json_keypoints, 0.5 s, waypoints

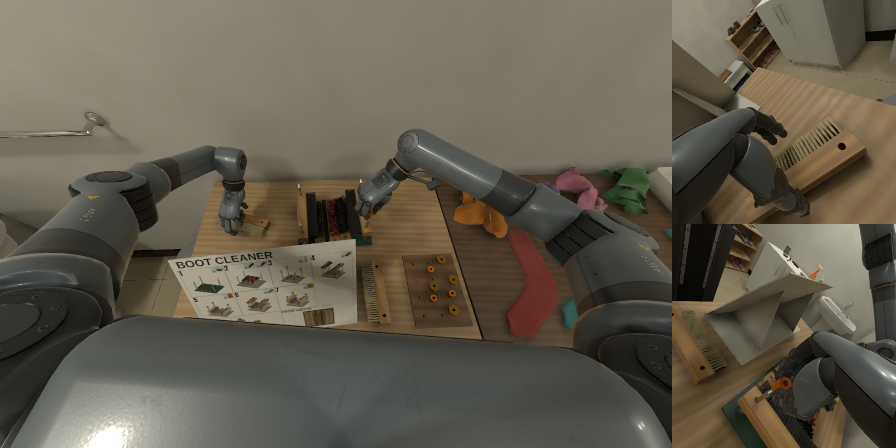R 489 -71 173, -2 6 -100, -51 86 6, 9, tips 17 34 122, 25 60 124, 6 59 124, -14 42 56. L 513 380 48, 10 -3 -99, 97 -21 10, 86, tips 17 5 124, 28 -98 125, 6 -98 125, -13 -40 67. Base. Head 4 60. Camera 117 5 740, 50 3 -87, 7 -100 0
{"right": {"points": [491.6, -78.9, 292.7, 496.8, -83.8, 172.1, 481.8, -58.7, 174.0], "thumb": [16.7, 33.6, 122.1], "index": [24.7, 59.9, 123.9], "middle": [5.6, 58.8, 123.8], "ring": [-13.5, 42.5, 56.0]}, "left": {"points": [501.5, 383.0, 167.9, 565.0, 368.7, 53.9, 461.6, 391.2, 43.1], "thumb": [16.5, 4.8, 123.6], "index": [28.2, -97.6, 124.8], "middle": [5.6, -98.5, 124.8], "ring": [-13.1, -40.4, 66.8]}, "base": [0.0, 0.0, 0.000], "head": [0.070, 1.048]}

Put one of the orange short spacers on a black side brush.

{"right": {"points": [491.2, -79.1, 286.5, 494.0, -80.0, 166.1, 483.7, -62.9, 167.4], "thumb": [21.4, 58.3, 111.5], "index": [23.7, 44.8, 118.1], "middle": [5.6, 45.7, 116.8], "ring": [-13.3, 41.7, 56.7]}, "left": {"points": [501.7, 383.1, 167.9, 565.4, 368.8, 53.9, 461.5, 391.4, 43.1], "thumb": [16.4, 4.9, 123.6], "index": [28.1, -97.7, 124.8], "middle": [5.6, -98.7, 124.7], "ring": [-13.2, -40.4, 66.2]}}
